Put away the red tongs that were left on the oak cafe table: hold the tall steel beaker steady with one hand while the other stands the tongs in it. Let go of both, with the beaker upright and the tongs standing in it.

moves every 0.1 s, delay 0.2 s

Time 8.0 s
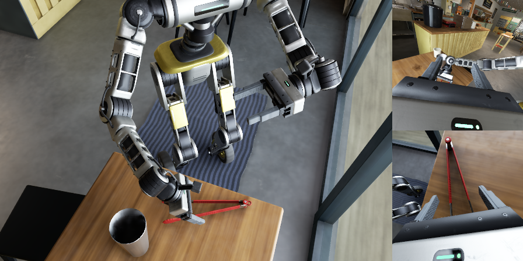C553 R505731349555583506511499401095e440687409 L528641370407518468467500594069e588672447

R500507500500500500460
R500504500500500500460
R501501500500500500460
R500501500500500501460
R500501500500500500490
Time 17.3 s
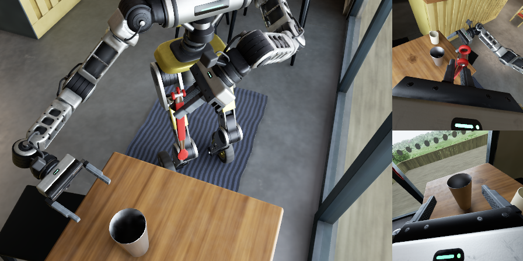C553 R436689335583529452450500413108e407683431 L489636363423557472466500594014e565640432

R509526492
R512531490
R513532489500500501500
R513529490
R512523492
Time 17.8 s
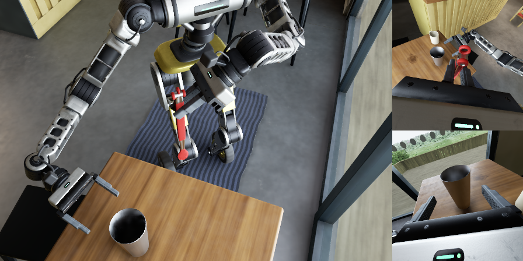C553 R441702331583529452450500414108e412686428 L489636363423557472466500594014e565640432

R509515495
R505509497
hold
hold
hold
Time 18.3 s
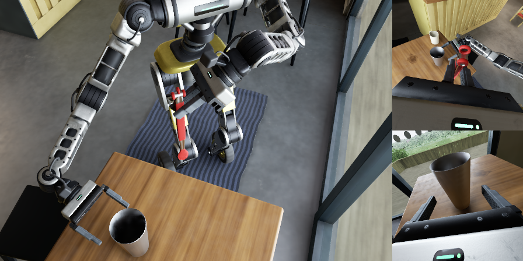C553 R446711328583530452450500414108e418688424 L489636363423557472466500594014e565640432

hold
R503501498
R507502496
R514505493
R521507490
R524508488
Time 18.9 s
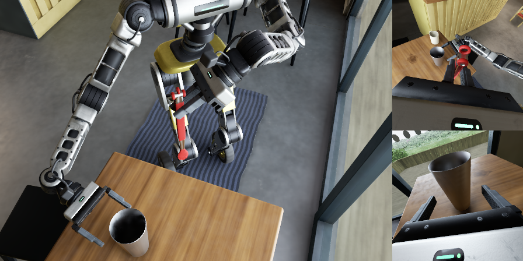C553 R448712326582530452450500414108e419688423 L489636363423557472466500594014e565640432

R524508488499500499500
R520507490
R515505492500500500500
R509503495
R505502497 L500499500
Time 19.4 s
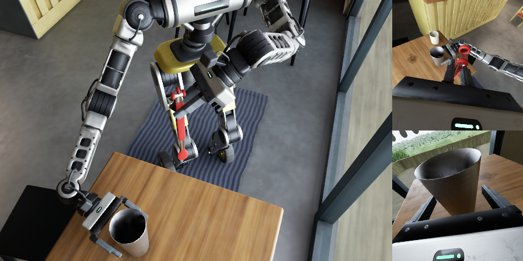C553 R460716321583529452450500414108e426689418 L489636363423557472466500594014e565640432

hold
hold
R500500501500500500460
R500500501500500500460
R500500500500500500460
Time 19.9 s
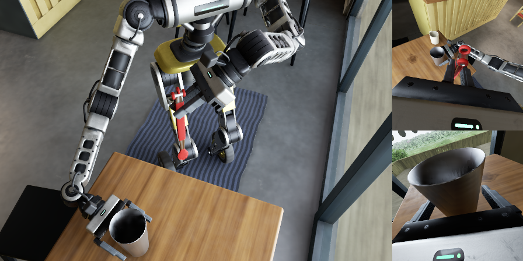C553 R462717319583529452450500414108e428688416 L489636363423557472466500594014e565640432

R500500500500500500460
R500500500500500500490
R500500500500500500490
R500500500500500500490
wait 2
R500498501
R502496503500499500500
R505493506500497500500
R509491511500495500500
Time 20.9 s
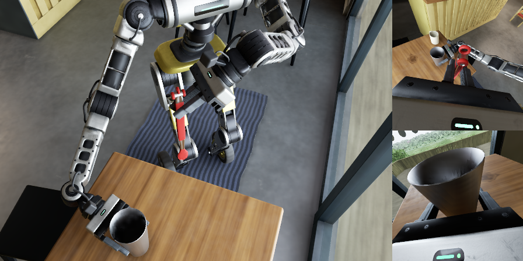C553 R462717320583529452450500414081e428688416 L489636363423557472466500594014e565640432

R515491519500493500500e498507510
R521492526500490500500e499509512
R525495532500487500500
R528498536500485499500
R530499538500484499500
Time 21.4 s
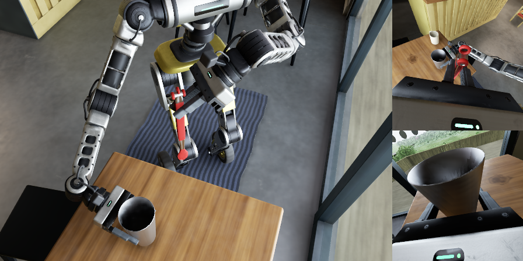C553 R468713328587530461460500409081e426691421 L489636363423557472466500594014e565640432

R530499539500484500500
R529500539500484500500
R528500538500484499500
R526501534500485499500
R522503530500488500500
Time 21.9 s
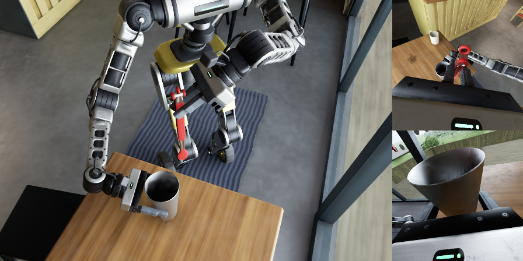C553 R484713348595530488487500401081e426695427 L489636363423557472466500594014e565640432

R517505524500491500500e506506505
R513507518500493500500
R509507511500496500500
R505506507500498500500
R502505504
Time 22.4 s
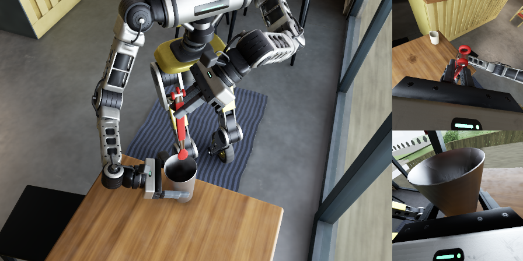C553 R496715363595529508508500400081e428697429 L489636363423557472466500594014e565640432

R501503501
hold
hold
hold
L500504500
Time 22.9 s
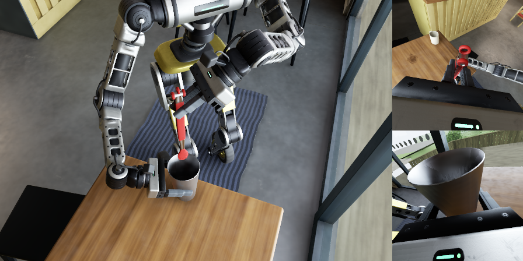C553 R497717365595529510510500401081e429698430 L489636363423557472466500594014e565640432

L500508500
L500516500
L500524501
L500531501
L499534500501501499500
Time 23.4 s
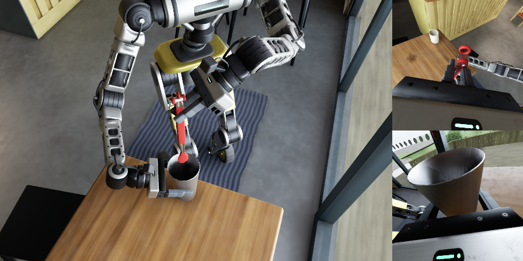C553 R497717365595529510510500401081e429698430 L489641363423557472466500594014e566643432

L497536499501501498500
L493537498502500496500
L491538497502500495500
L490538496502500495500
L491538497502500494500
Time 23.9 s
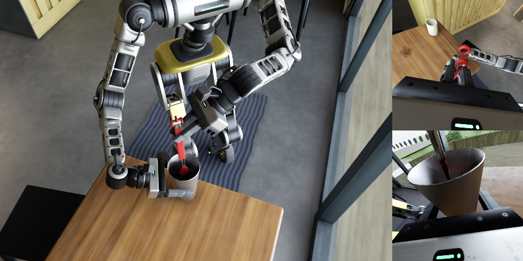C553 R497717365595529510510500401081e429698430 L487661363425561474466499594014e566652434

L491536497502500494500
L493531497501500496500
L495526498501499497500
L497518499
L499512500
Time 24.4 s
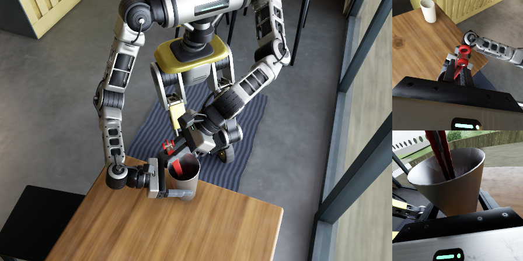C553 R497717365595529510510500401081e429698430 L483680361431568476466499594014e559656434

L500507500
L500503500
L500501500
hold
hold
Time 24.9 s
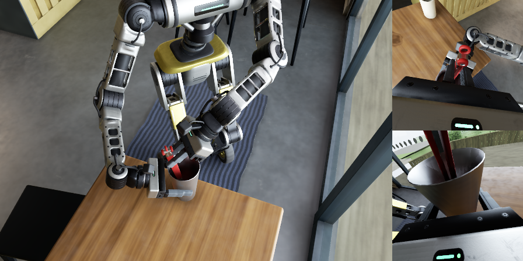C553 R497717365595529510510500401081e429698430 L482685361432569476466499594014e557658435

L500499500500500500540
L500499500500500500540
L500500500500500500540
L500500500500500500522
hold
hold
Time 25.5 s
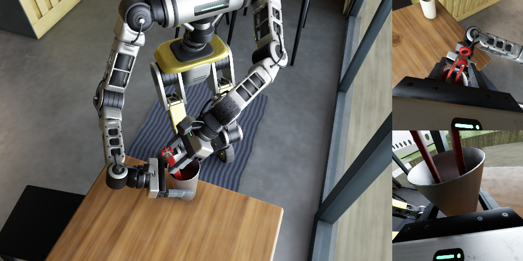C553 R497717365595529510510500401081e429698430 L482685361432569476466499594054e557658435

hold
L502498501
L504495502
L508491503
L512486504
L516480505
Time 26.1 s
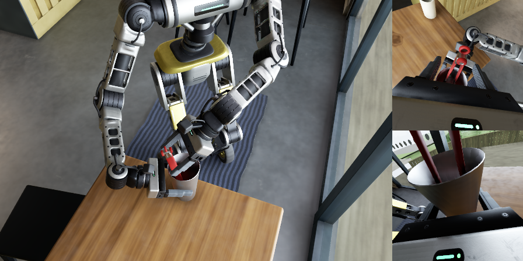C553 R497717365595529510510500401081e429698430 L483684361432569476466499594075e558658435

L520476507e518498500
L522472508
L523470508
L521472508
L518476507
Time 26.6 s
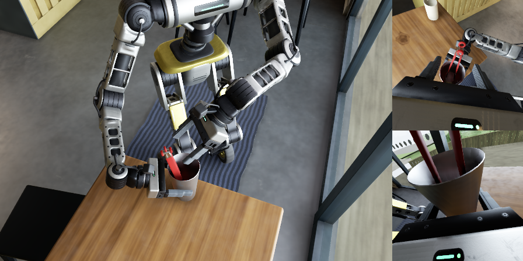C553 R497717365595529510510500401081e429698430 L492672364432569475466499594075e568657435

L512483504
L507490503
L503496502
L501499500
hold
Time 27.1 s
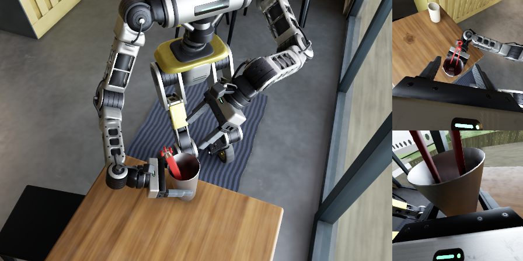C553 R497717365595529510510500401081e429698430 L500661368432569476466499594075e575653435

hold
R499498499
R498496497500501500500
R495493493500503500500
R491491488500504500500
R485491481500507500500
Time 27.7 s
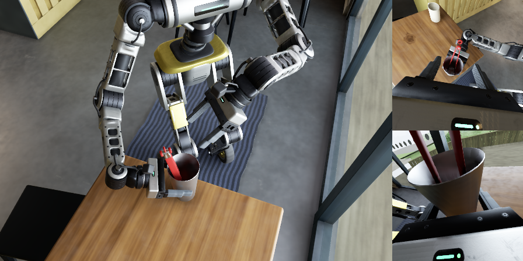C553 R497717364595529509510500400081e429698430 L501661367432569476466499594075e575653435

R481492474499511499500
R476495468499513500500
R473497464500515500500
R471498462500516500500
R471499462500516500500
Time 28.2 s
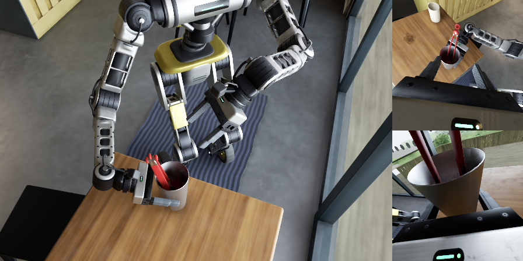C553 R488713353595529494494500400081e426696428 L501661367432569476466499594075e575653435

R471500462500516500500
R471500463500515500500e504495489
R473501466500514500500
R477503470500512500500
R481505476500510501500
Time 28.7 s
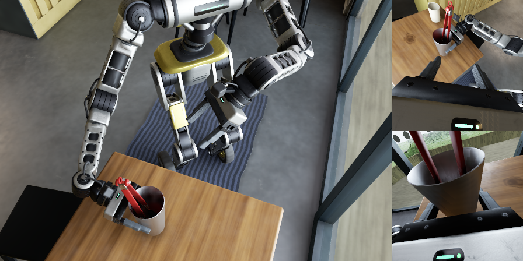C553 R472713332590529467465500406081e426692422 L501661367432569476466499594075e575653435

R486507482500507501500
R491507489500504500500
R495506494500502500500
R498504498
R499502499
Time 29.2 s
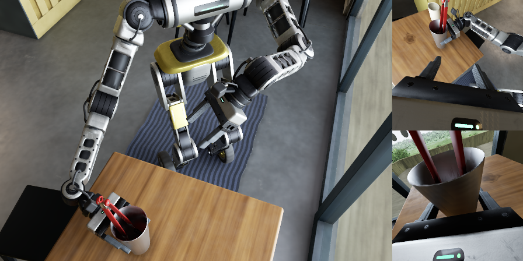C553 R462716320583529453451500413081e428689417 L501661367432569476466499594075e575653435

hold
hold
R500501500500500500528
hold
hold
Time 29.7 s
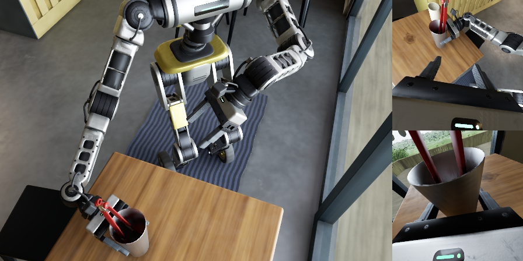C553 R462717319583529452450500413081e429688416 L501661367432569476466499594075e575653435

hold
hold
R498500502
R495498503
R489496506
R484494509
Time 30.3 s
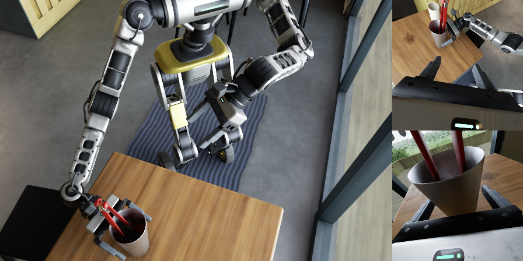C553 R461717320583529452450500413109e428688416 L501661367432569476466499594075e575653435

R478491512
R474488515
R471485517
R470484518
R472484516
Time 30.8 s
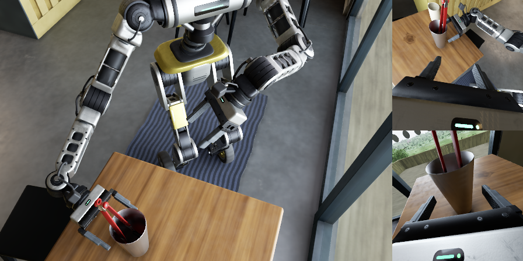C553 R450713326583529452450500413109e421689422 L501661368432569476466499594075e575653435

R476485514
R483489510
R491494506
R496498502
hold
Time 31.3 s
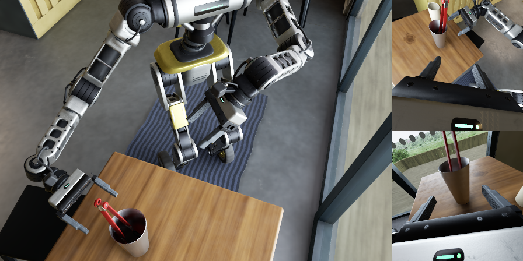C553 R438705334583529452450500413109e412686429 L501661368432569476466499594075e575653435

hold
hold
hold
hold
R500500500
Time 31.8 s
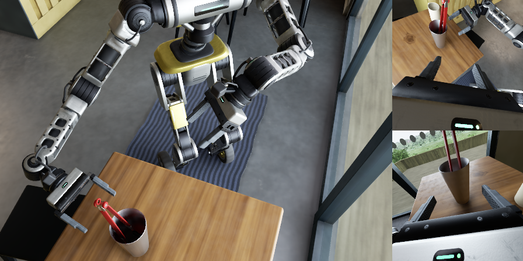C553 R437705334583529452450500413109e411686429 L501661368432569476466499594075e575653435

hold
hold
hold
hold
hold
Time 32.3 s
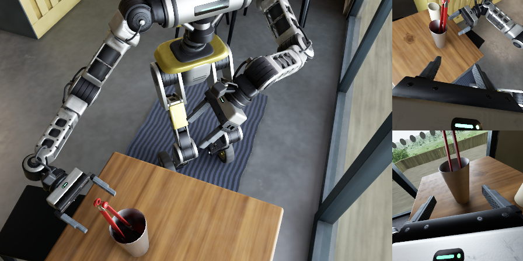C553 R437705334583529452450500413109e411686429 L501661368432569476466499594075e575653435

done
